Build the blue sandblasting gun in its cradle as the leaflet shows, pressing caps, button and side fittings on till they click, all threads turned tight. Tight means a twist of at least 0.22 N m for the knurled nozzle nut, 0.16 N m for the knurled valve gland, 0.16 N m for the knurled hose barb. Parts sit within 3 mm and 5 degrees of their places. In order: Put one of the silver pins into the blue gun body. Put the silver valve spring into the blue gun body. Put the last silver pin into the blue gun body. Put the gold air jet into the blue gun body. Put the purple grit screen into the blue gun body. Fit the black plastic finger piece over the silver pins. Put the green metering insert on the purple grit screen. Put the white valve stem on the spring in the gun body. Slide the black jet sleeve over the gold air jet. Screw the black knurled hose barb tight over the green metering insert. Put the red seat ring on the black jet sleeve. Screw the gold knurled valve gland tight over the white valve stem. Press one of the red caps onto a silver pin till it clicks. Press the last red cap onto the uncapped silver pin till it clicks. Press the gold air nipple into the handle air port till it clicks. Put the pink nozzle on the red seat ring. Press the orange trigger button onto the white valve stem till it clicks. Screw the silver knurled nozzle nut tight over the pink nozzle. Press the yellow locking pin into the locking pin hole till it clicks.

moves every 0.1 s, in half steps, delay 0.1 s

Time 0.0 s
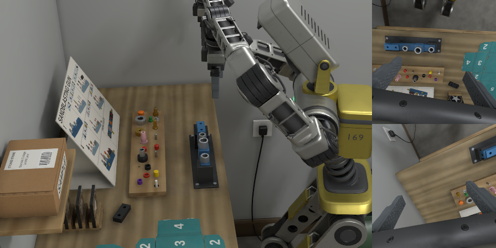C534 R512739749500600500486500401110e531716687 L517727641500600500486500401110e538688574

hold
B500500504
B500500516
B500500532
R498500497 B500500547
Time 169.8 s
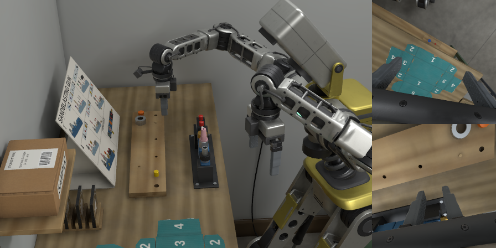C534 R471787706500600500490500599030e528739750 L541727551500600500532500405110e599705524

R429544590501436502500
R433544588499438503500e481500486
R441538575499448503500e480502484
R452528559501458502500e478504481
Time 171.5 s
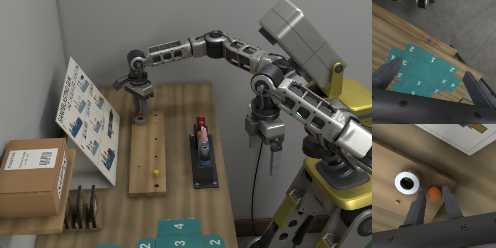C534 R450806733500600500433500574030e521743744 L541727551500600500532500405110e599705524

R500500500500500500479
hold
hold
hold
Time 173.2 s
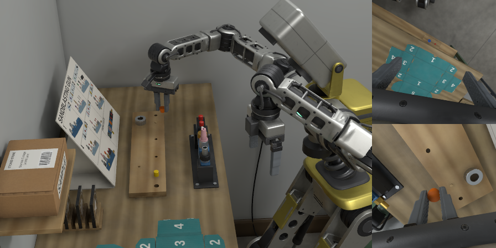C534 R476787705500600500403500525020e531740752 L541727551500600500532500405110e599705524

R580476414499448498500
R583476411499446498500
R580476414499448498500
R576478418499450498500
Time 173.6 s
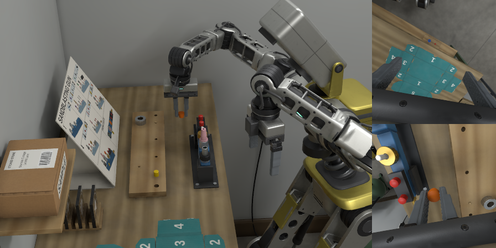C534 R493782688499600500401499487020e528737750 L541727551500600500532500405110e599705524

R567480427499456498500
R557482437499464498500
R539488456499474498500e479478475
R522494474499486498500
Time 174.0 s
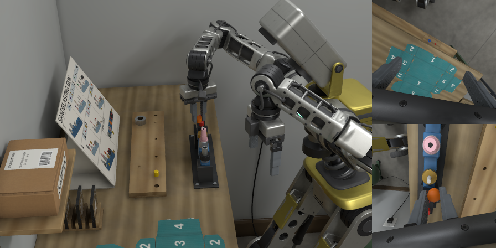C534 R504778676500600500407500462020e523734745 L541727551500600500532500405110e599705524

R510498489499494498500
hold
hold
hold
R500506500
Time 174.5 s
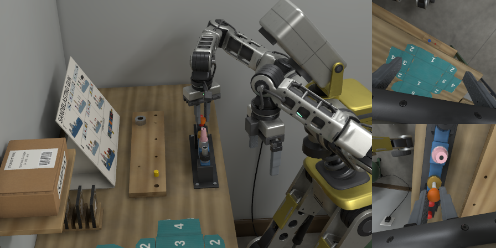C534 R506778673500600500409500458020e522732743 L541727551500600500532500405110e599705524

R500514500
R500516500
R498516501
R498520501
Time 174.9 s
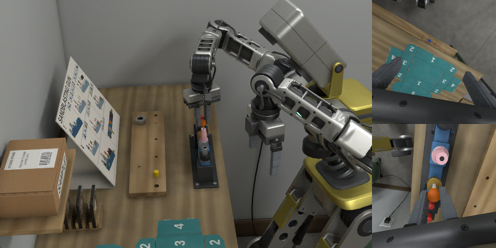C534 R506780673500600500409500458020e522733744 L541727551500600500532500405110e599705524

R500522500
hold
R500504500
hold
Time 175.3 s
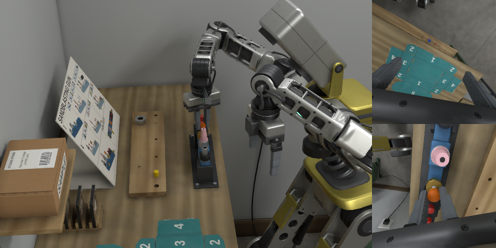C534 R506783674500600500409500458020e522734744 L541727551500600500532500405110e599705524

hold
R500510500
R500518500
R500522500
R500528500
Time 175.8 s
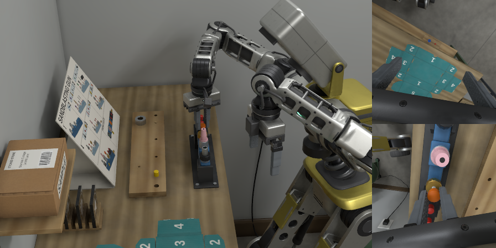C534 R506784673500600499409499458020e522734744 L541727551500600500532500405110e599705524

hold
hold
hold
R501516502
R501506502501500497510
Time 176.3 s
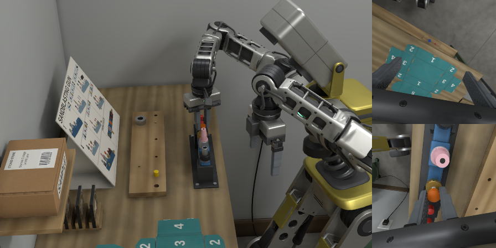C534 R506784673500600500409499458020e522734744 L541727551500600500532500405110e599705524

R500504500502500499508
R500498500500500500500
R500486500
R498476501
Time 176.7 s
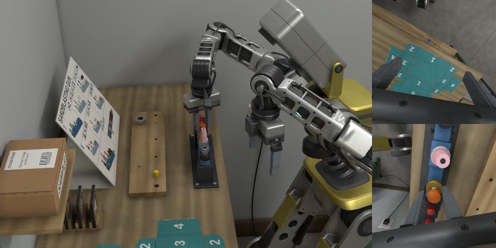C534 R506784673500600500409500458028e521734744 L541727551500600500532500405110e599705524

R497462502500498500500
R493454504500496500500
R482458516500490500500
R466472529500484500519
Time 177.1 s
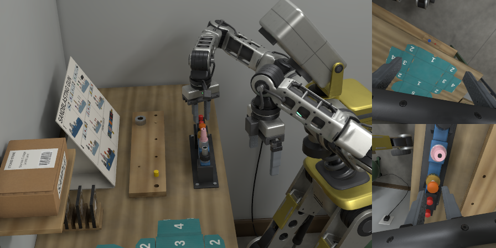C534 R504775675500600500411500455028e522732744 L541727551500600500532500405110e599705524

R446498546500474500500
R430522561500464500500e521518522
R419540570500460500500e521520522
R416546573501456502500
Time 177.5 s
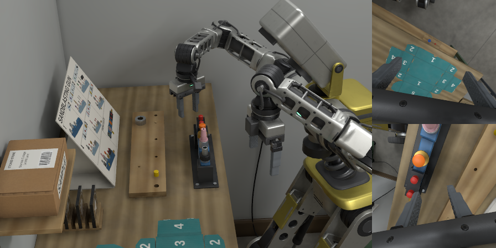C534 R493777685501600500421500439047e525734747 L541727551500600500532500405110e599705524

R417548571501456502500
R421546569501458502500
R421544567501460502500
R421546567501460502500
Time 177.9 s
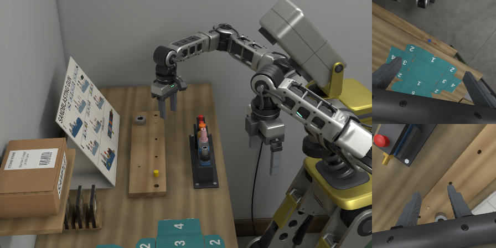C534 R473787701501600500447500416047e527739749 L541727551500600500532500405110e599705524

R418546569500458500500
R416546570500458500500
R425542562501462502500
R440534550501468502500
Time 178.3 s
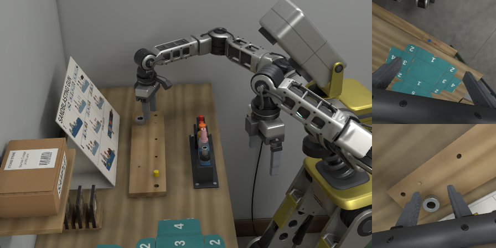C534 R457797716501600500473500404047e522741745 L541727551500600500532500405110e599705524

R459522533499478503500e482500483
R476512518499488503500e492498491
R487504506e494500494
Re498496497
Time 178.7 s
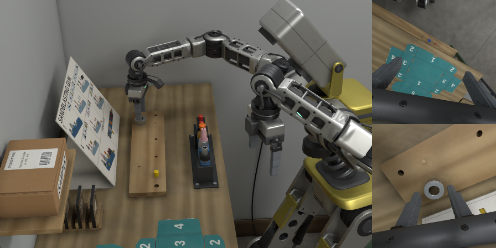C534 R451800721500600500484500401047e519742743 L541727551500600500532500405110e599705524

hold
hold
R501512502
R501524502
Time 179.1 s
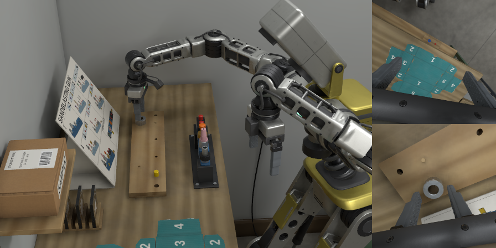C534 R451800720500600500484500401047e519741743 L541727551500600500532500405110e599705524

R501530502
R500528500
R500522500
R499512498
